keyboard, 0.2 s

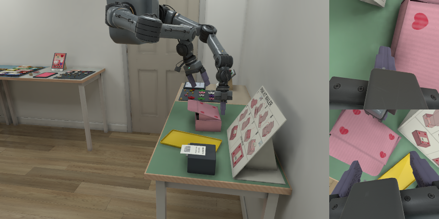R 188 357 1255, 42 91 -4, 57 -30 -76, 94. L 328 534 1279, 0 96 -28, -100 2 9, 0. Base. Camera 605, 0 37 93, 100 1 0

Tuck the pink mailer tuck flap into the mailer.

R> a4 f5 l2 L> a1 f4
